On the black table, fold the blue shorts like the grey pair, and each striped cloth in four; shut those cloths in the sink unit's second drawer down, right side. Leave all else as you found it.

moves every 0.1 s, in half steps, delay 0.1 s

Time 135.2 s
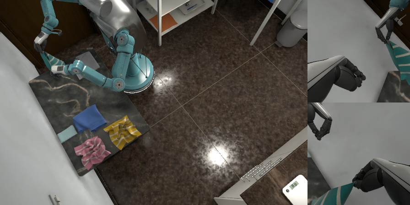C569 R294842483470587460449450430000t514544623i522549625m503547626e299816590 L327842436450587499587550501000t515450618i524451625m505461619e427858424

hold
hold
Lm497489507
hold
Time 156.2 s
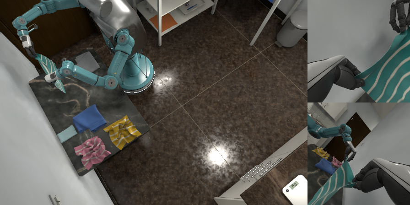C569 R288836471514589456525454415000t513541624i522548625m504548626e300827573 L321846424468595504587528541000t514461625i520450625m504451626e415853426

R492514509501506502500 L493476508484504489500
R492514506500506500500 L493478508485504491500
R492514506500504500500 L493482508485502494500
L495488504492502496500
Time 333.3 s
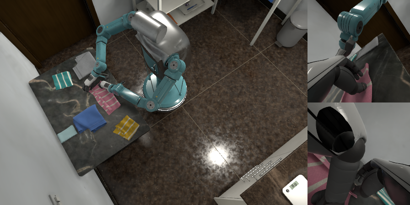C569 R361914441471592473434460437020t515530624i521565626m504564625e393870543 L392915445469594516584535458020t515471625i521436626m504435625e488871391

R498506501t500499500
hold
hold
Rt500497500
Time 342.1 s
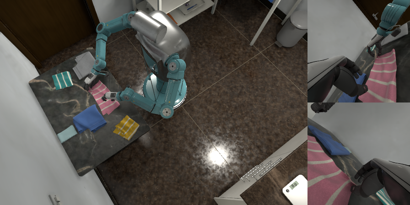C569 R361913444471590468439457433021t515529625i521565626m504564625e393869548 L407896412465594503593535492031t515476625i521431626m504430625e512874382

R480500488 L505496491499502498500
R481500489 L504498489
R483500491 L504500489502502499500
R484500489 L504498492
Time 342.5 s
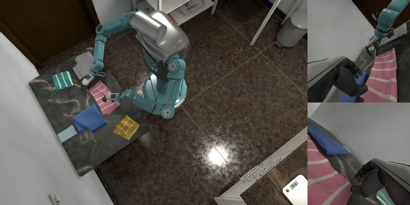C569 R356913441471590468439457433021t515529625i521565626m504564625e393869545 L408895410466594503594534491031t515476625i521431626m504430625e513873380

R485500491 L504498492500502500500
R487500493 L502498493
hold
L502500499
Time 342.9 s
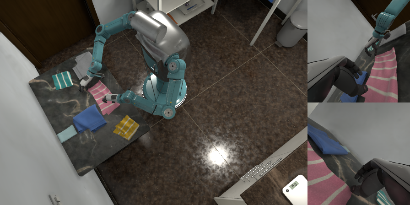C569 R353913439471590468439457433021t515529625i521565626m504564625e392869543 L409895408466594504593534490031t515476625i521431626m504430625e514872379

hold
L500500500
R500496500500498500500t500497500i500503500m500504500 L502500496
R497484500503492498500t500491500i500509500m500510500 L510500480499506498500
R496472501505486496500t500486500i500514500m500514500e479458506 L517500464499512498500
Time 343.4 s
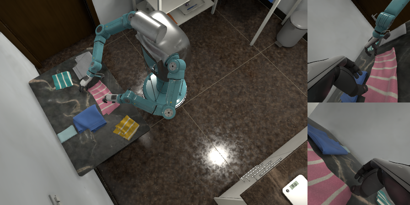C569 R353913439471590468439457433021t515529625i521565626m504564625e392868543 L409895408466594504593534490031t515476625i521431626m504430625e515872379

R496468501505484496500t500483500i500517500m500517500 L519500460500512500500
R497470500506484495500t500483500i500517500m500517500 L517500464500512500500
R499478498509482495500 L515500471500510500500
R503482498509478495500 L512500476502508499500
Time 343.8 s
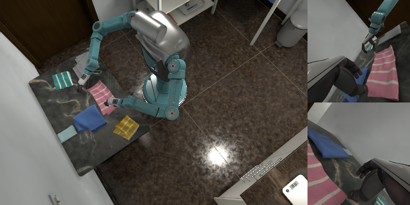C569 R353907439477592469446461425057t515511625i521583626m504583626e388859544 L413895400467594506592534482031t515476625i521431626m504430625e520867375

R509484495508478497500 L510500480
R514484495508478497500 L509500483500504500500
R521484494509474495500 L509500483500506500500
R527484492512472496500 L506500482500506500500
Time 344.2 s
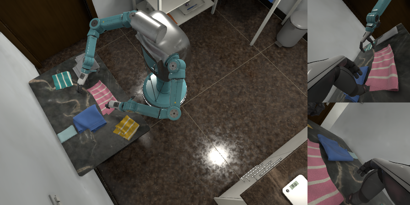C569 R355903438484595471458468415070t515505625i521589626m504589625e385850543 L415895396467594508592533478031t515476625i521431626m504430625e523864374

R533486490512472496500 L506500485500506500500
R539490488512470496500 L506500485500506500500
R540492486512470496500e498466474 L506500485500506500500
R539494488512468496500e499478473 L509500485500506500500
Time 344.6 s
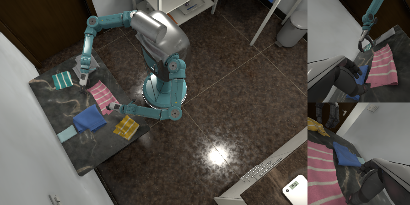C569 R362901437493597477477476406070t515505625i521589626m504589625e383841539 L416895392468594509590534474031t515476625i521431626m504430625e524863373

R539496488510466497500 L509500485500506500500
R536500487509466498500 L508500484500506500500
R536500487508466501500 L508500484500504500500
R536500487508466501500 L508500484500504500500
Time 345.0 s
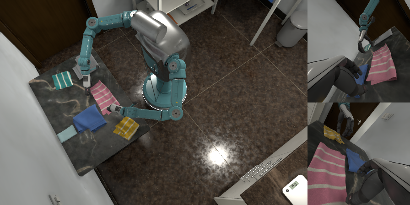C569 R370900434499599484500484401070t515505625i521589626m504589625e383839534 L418895389468594511589534469031t515476625i521431626m504430625e525862373

R534500489507468502500 L508500484500506500500
R533504490507468502500 L506500485
R531504491507470502500 L506500488500504500500
R530504489507472502500 L506500488500504500500
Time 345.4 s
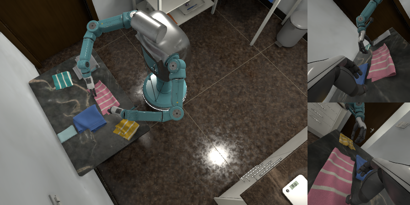C569 R378900432501599490525490404070t515505625i521589626m504589625e384842528 L420895386468594512588534467031t515476625i521431626m504430625e526862373

R527506489507474502500 L506500488500504500500
R525506490507476502500 L505500491
R524506492506478501500 L504500492500502500500
R522506493504478502500e506498472 L504500492500504500500
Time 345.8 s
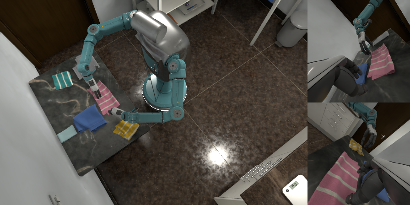C569 R384901430501600495544495410070t515505625i521589626m504589625e386843521 L421894383469594513587534464031t515476625i521431626m504430625e527862373

R521506494504480502500 L504502492e500494497
R519506492504482502500 L504500492500502500500
R519508492506482501500 L502500493500502500500
R516508495504486499500 L502500496
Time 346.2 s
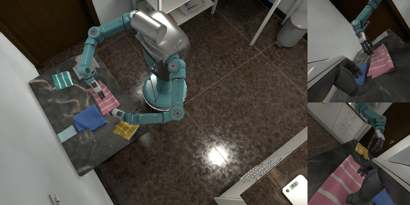C569 R388902428500600498557498418070t515505625i521589626m504589625e388843516 L422895381469594514586534462031t515476625i521431626m504430625e527861372

R510504497 L502500499500502500500
R503500500500498500500
hold
hold
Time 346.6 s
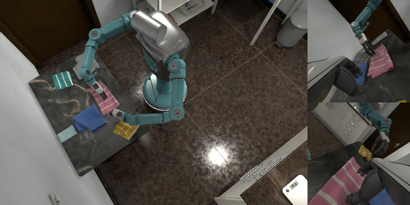C569 R391903428500600500562500422070t515505625i521589626m504589625e389844513 L422894381469594514586534461031t515476625i521431626m504430625e527861372

R500512500
R500526500
R502536499501500502500
R502540499
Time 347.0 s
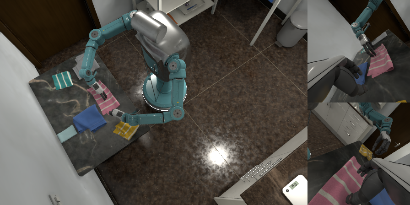C569 R390906428500600500562500422070t515505625i521589626m504589625e389846512 L422895381469594514586534461031t515476625i521431626m504430625e527861372

R500536500
R500530500
R502516499
R500506500
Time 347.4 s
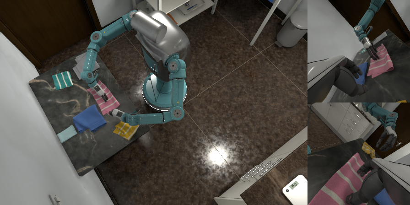C569 R391914428500600500562500422070t515505625i521589626m504589625e391850511 L422895381469594514586534461031t515476625i521431626m504430625e527861372

hold
R500500500
hold
R500504500
R500506500
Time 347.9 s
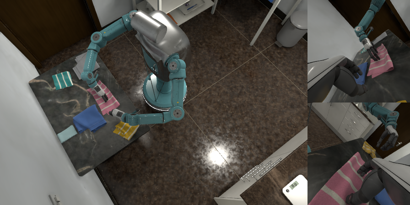C569 R391915428500600500562501422070t515505625i521589626m504589625e391850511 L422894381469594514586534461031t515476625i521431626m504430625e527861372

R500508500
R500508500
R500508500
R500508500
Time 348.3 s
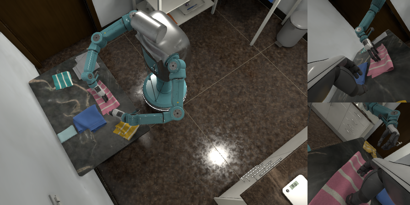C569 R391916428500600500562500422070t515505625i521589626m504589625e391851511 L422894381469594514586534461031t515476625i521431626m504430625e527861372

R500510500
Rm501501500
hold
R498510501
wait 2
Rt500504500i500497500m500495501
hold
Ri500496500
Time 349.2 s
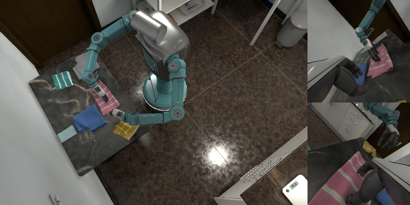C569 R391916427500600500562500422070t515504625i521589626m504588625e392852510 L422894381469594514586534461031t515476625i521431626m504430625e527861372

Rt500504500i500496500m500495500
Rt500504500i500496500m500495500
Rt500504500i500496500m500495500
Rt500504500i500496500m500495500
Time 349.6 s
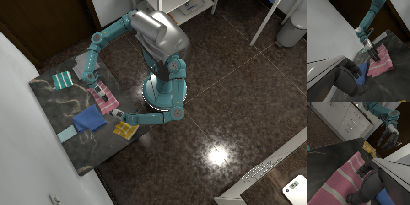C569 R391916427500600499562500422063t515507625i521585626m504584625e392852510 L422894381469594514586534461031t515476625i521431626m504430625e527861372

Rt500505500i500495500m500495500
R500512503i500495500m500495500
Rt500505500i500495500m500495500
Rt500505500i500495500m500495500
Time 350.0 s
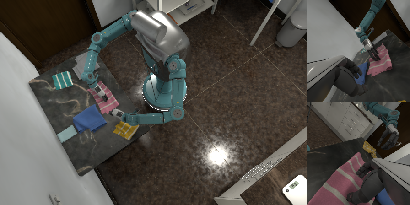C569 R391916427500600500562500422056t515509624i521581626m504579625e392852510 L422894381469594514586534461031t515476625i521431626m504430625e527861372

Rt500505500i500495500m500495500
R498510504t500505500i500495500m500496500
Rt500505500i500495500m500496500
Rt500505500i500494500m500496500
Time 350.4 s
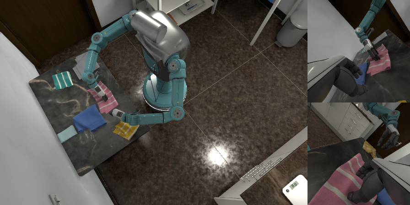C569 R391916427500600500562500422048t515512624i521577626m505574625e392852510 L422894381469594514586534461031t515476625i521431626m504430625e527861372

R500512503t500505500i500494500m500496500
Rt500505500i500494500m500496500
Rt500505500i500494500m500496500
Rt500505500i500494500m500496500
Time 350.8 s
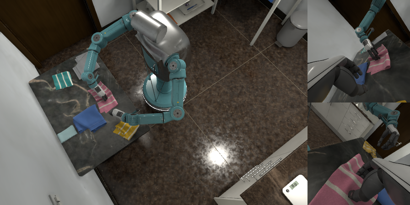C569 R391916427500600500562500422040t515516624i521571626m505569625e392852510 L422894381469594514586534461031t515476625i521431626m504430625e527861372

R498510504t500506500i500494500m500496501
Rt501506500i500494500m500496501
Rt501506500i500494500m500495500
R500512503t500506500i500493500m500495500
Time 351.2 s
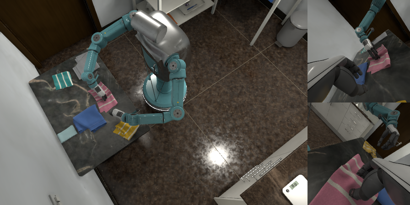C569 R391916427500600500562500422030t515521625i521565626m505564626e392852510 L422894381469594514586534461031t515476625i521431626m504430625e527861372

Rt500506500i500493500m500495500
Rt500506500i500493500m500495500
Rt500506500i500493500m500495500
R498510504t500507500i500493500m499495500
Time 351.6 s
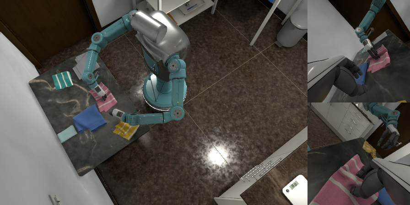C569 R391916427500600500562500422017t515526625i521558626m505558625e392852510 L422894381469594514586534461031t515476625i521431626m504430625e527861372

Rt500507500i500492499m499495500
R498512504t500507500i500492498m500494500
Rt500508499m500494499
Rt500503499m500494499
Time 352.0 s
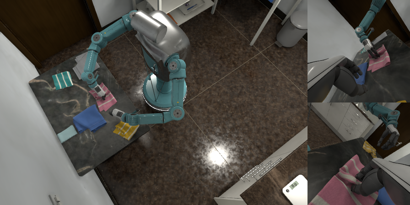C569 R391916427500600500562500422006t515531625i522551626m504553626e392852511 L422894381469594514586534461031t515476625i521431626m504430625e527861372

Rt501507498i499496498m500498499 L499502498
R501510502t501512497i499493498m501498499
Rt501515496i499491497m501498498
hold
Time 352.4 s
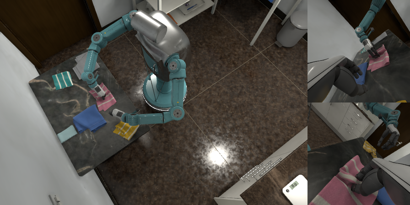C569 R391916427499600500562501422003t515532625i521549625m504550625e391852511 L422894381469594514586534461031t515476625i521431626m504430625e527861372

R500510500m500497498
hold
hold
hold
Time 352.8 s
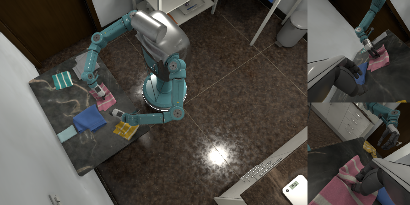C569 R391916427499600500562501422002t515533625i522548625m504550625e392852510 L422894381469594514586534461031t515476625i521431626m504430625e527861372

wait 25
R500498500
R500494500
R500488500
R501480502i498493497
R501476502
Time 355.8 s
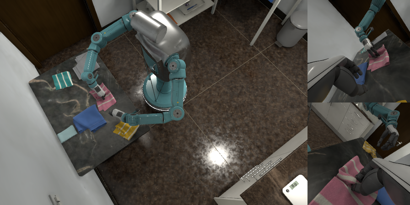C569 R391915427500600500562501422002t515533625i522548625m504550625e391851511 L422895381469594514586534461031t515476625i521431626m504430625e527861372

R502476499499498498500
R502474499
R502472499
R503468498500502500500
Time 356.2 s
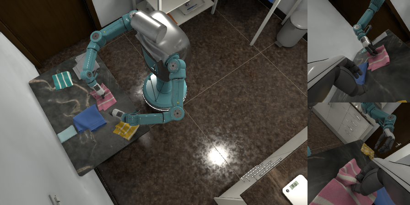C569 R391909427500600500563500422002t514532625i521548625m504550625e390849512 L422895381469594514586534461031t515476625i521431626m504430625e527861372

R503466498
R505464496
R505462496
R506464495500502500500e496474501
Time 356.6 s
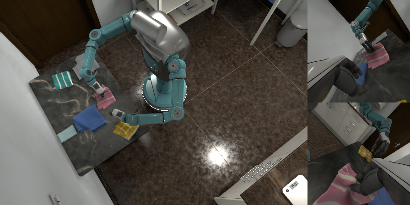C569 R392902427500600500562500422002t514532625i521548625m504550625e389845512 L422895381469594514586534461031t515476625i521431626m504430625e527861372

R508464494
R509466493
R508468491
R510472490
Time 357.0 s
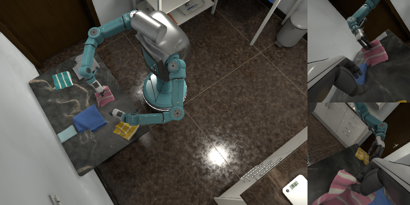C569 R393894426500600500562500421002t514532625i521548625m504550625e388840512 L422895381469594514586534461031t515476625i521431626m504430625e527861372

R513472487500502500500
R513476485
R513478485
R513480485
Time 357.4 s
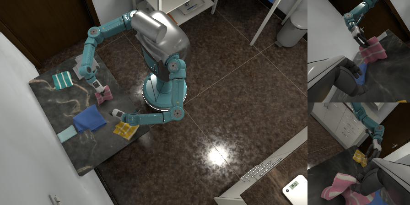C569 R396888423500600500561500421002t514532625i521548625m504550625e389837510 L422895381469594514586534461031t515476625i521431626m504430625e527861372

R513482485
R513486485500502500500
R513488485
R512488486
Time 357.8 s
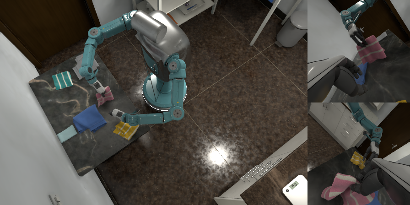C569 R399884419500600500560500420002t514532625i521548625m504550625e390835507 L422895381469594514586534461031t515476625i521431626m504430625e527861372

R510488487
hold
hold
R500500500
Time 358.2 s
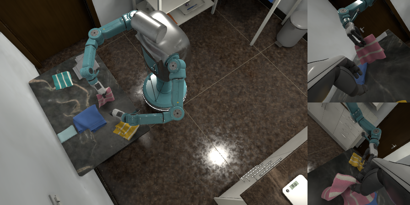C569 R401882417500600500560500420002t514532625i521548625m504550625e391834505 L422895381469594514586534461031t515476625i521431626m504430625e527861372

R500500500
hold
hold
hold
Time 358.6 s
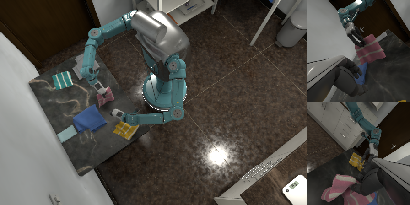C569 R401882417500600500560500420002t514532625i521548625m504550625e391834505 L422895381469594514586534461031t515476625i521431626m504430625e527861372

hold
hold
hold
hold
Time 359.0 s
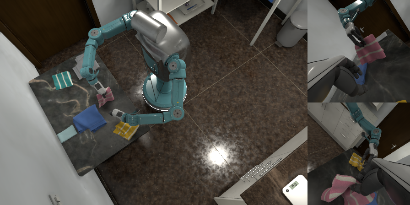C569 R401882417500600500560500420002t514532625i521548625m504550625e391834505 L422895381469594514586534461031t515476625i521431626m504430625e527861372

hold
hold
hold
hold
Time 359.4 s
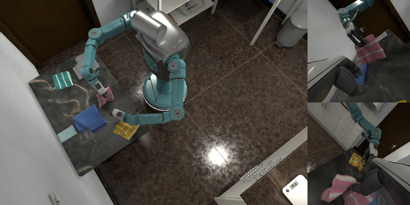C569 R401882417500600500560500420002t514532625i521548625m504550625e391834505 L422895381469594514586534461031t515476625i521431626m504430625e527861372

hold
hold
hold
hold
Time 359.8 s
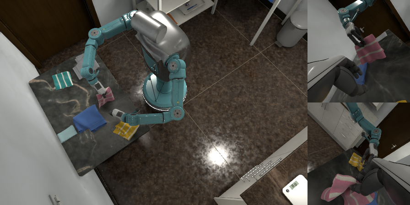C569 R401882417500600500560500420002t514532625i521548625m504550625e391834505 L422895381469594514586534461031t515476625i521431626m504430625e527861372

hold
hold
hold
hold
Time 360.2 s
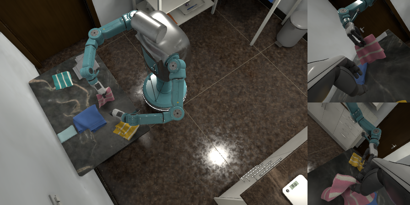C569 R401882417500600500560500420002t514532625i521548625m504550625e391834505 L422895381469594514586534461031t515476625i521431626m504430625e527861372

hold
hold
hold
hold
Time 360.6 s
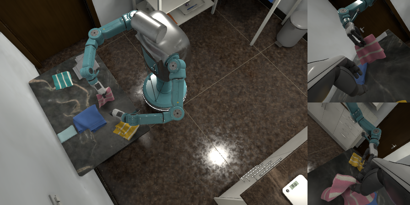C569 R401882417500600500560500420002t514532625i521548625m504550625e391834505 L422895381469594514586534461031t515476625i521431626m504430625e527861372

hold
hold
R493498513e493492513
R482496526
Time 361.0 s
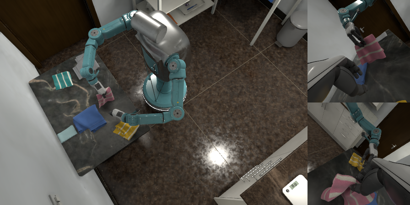C569 R401882417500600500560500420002t514532625i521548625m504550625e391834505 L422895381469594514586534461031t515476625i521431626m504430625e527861372

R479496534
R477496538499502498500
R475496542
R472496545
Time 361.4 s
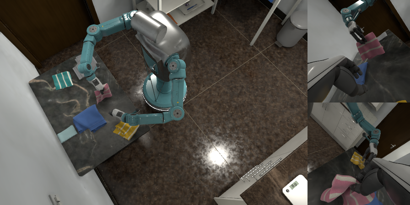C569 R396881425500600499559499420002t514532625i521548625m504550625e388833512 L422895381469594514586534461031t515476625i521431626m504430625e527861372

R468496550
R465496555502502499500e485492549
R461498558
R460498559
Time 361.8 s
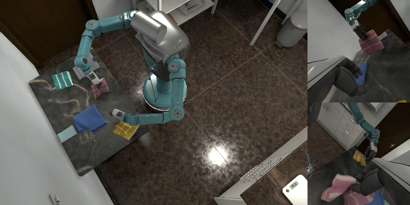C569 R389880436501600499559499419002t514532625i521548625m504550625e385833523 L422895381469594514586534461031t515476625i521431626m504430625e527861372

R461500561501500502500
R461500561
R461502558504500502500
R462504555e498494537
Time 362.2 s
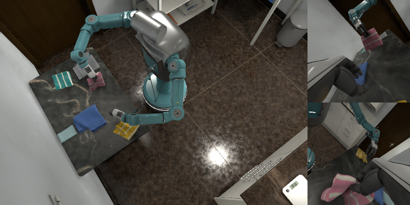C569 R380880449500600500559500419002t514532625i521548625m504550625e383834534 L422895381469594514586534461031t515476625i521431626m504430625e527861372

R465504550504500502500
R470504546504500502500
R472506542504500502500
R473504537
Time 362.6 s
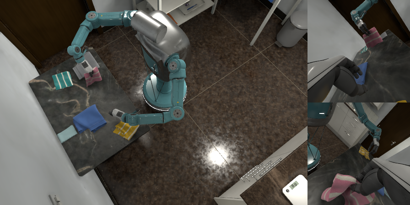C569 R373881460498600503559503419002t514532625i521548625m504550625e383833542 L422895381469594514586534461031t515476625i521431626m504430625e527861372

R476504531501500502500
R479504529502500503500
R488504517
hold
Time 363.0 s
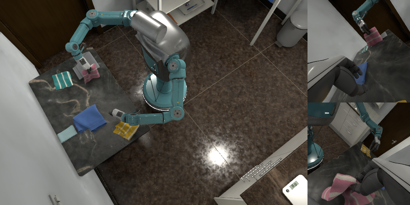C569 R368882467497600504558505419002t514532625i521548625m504550625e383834546 L422895381469594514586534461031t515476625i521431626m504430625e527861372

hold
hold
hold
hold
